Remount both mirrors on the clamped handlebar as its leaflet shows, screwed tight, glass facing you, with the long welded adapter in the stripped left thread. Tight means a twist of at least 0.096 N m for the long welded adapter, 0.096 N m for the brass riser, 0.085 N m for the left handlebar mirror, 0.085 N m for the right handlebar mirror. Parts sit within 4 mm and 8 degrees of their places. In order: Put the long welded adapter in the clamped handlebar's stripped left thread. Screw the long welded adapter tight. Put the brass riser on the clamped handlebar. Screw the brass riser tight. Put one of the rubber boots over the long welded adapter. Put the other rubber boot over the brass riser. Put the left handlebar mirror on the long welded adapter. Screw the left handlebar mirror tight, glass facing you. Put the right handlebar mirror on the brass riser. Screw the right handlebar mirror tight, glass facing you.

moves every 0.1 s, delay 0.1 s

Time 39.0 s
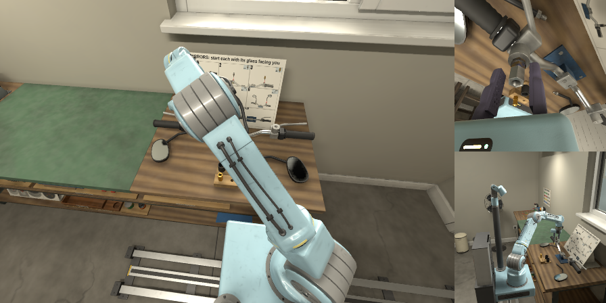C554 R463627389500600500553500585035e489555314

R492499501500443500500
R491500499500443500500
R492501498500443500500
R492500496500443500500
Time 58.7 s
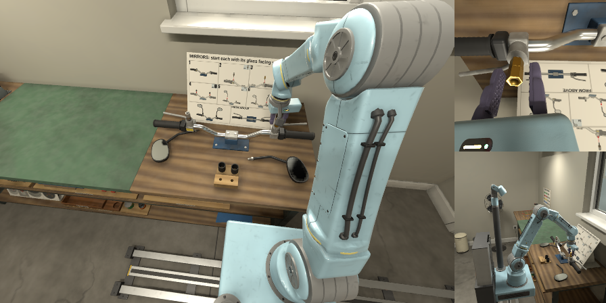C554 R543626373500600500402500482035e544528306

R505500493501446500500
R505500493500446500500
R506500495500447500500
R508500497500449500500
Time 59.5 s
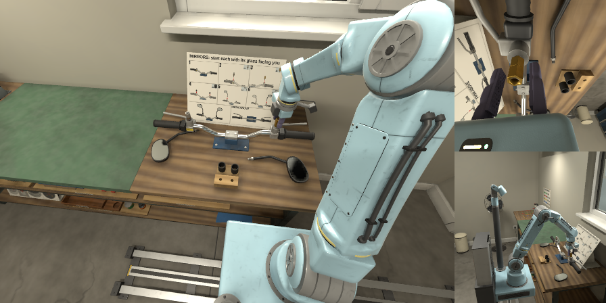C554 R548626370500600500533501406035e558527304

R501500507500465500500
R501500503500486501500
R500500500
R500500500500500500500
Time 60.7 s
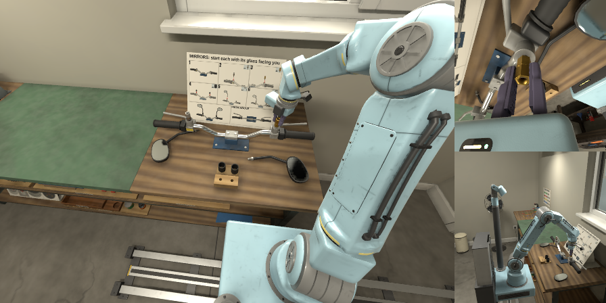C554 R549626372499600500561501421017e561528305

R496500499500541500500
R495500499500552500500
R495500500500554500500
R495500501500555501500
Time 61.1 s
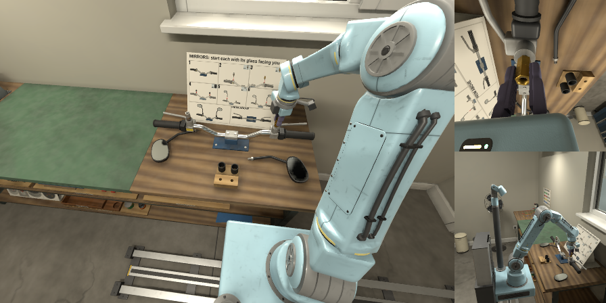C554 R547626372500600501495501400017e555527305

R495500502500555501500
R495500502499555500500
R496500503499555501500
R496500504500555501500e483501502
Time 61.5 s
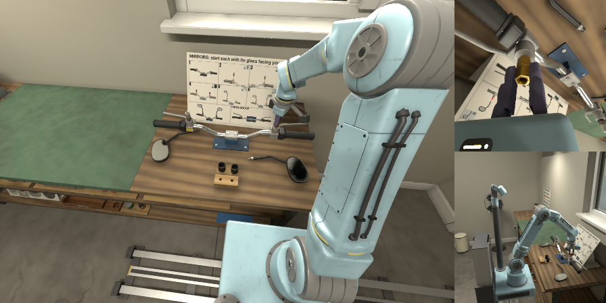C554 R546626372500600500429500429017e551527305

R497500504500555501500
R498500504500555501500
R499500505500556501500
R500500505499557501500
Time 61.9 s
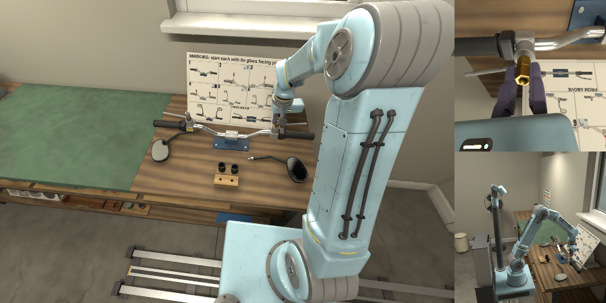C554 R545626374500600501401500516017e542528307

R500500504500557501500
R501500504500557501500
R502500503500557501500
R502500502500557501500
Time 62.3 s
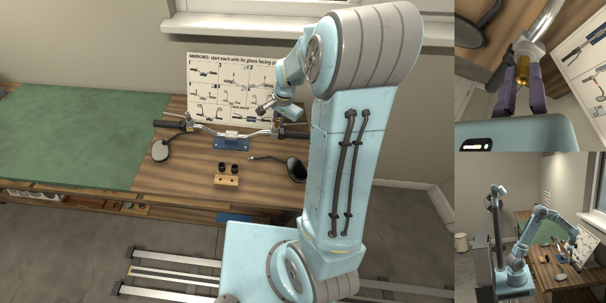C554 R546626375500600500440500580017e538529308

R503500502500557502500
R503500501500556502500
R503501500500558501500
R503501499500557501500e480506502
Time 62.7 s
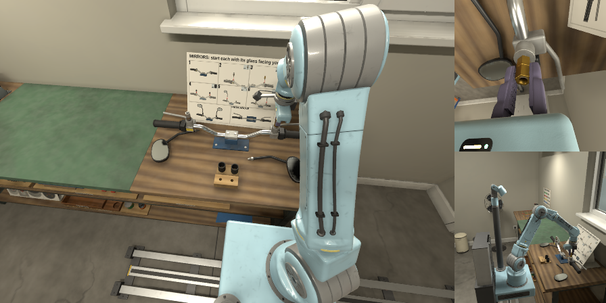C554 R548626376500600500533500594017e529531309

R502501498500557501500
R501501497500557501500
R501501497500557501500
R500501497500548501500
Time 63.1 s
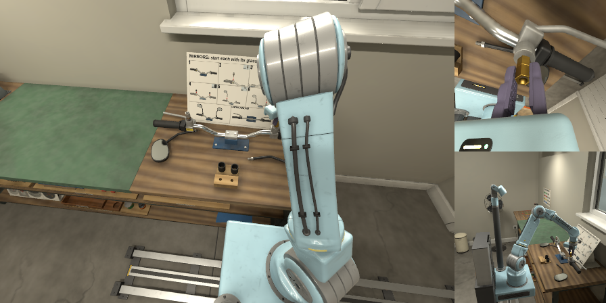C554 R549626375501600500589499546017e522533310

R499501499500526501500
hold
R498501500500501501500
hold
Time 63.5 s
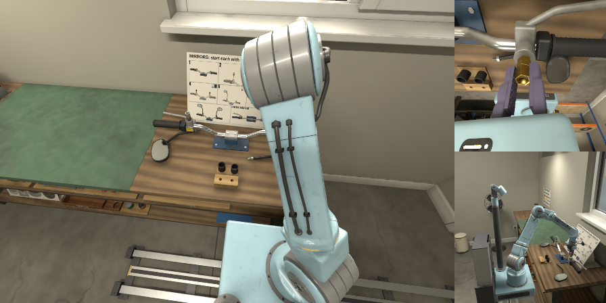C554 R550626374501600500599499513017e517535310

hold
R498501500500499501518
hold
hold
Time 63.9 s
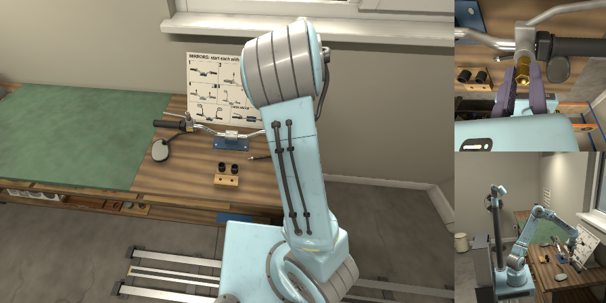C554 R549626374501600500599499513021e517535310

hold
hold
hold
R499501502500490501500
R502501506500468501500
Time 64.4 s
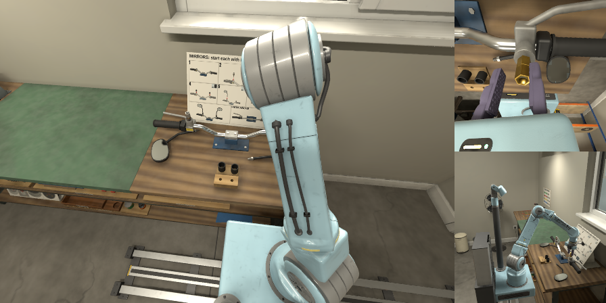C554 R550626374500600500599500513035e517535310

R504500508501450500500
R501500507501443500500
R495499506501442500500
R493500505500442499500
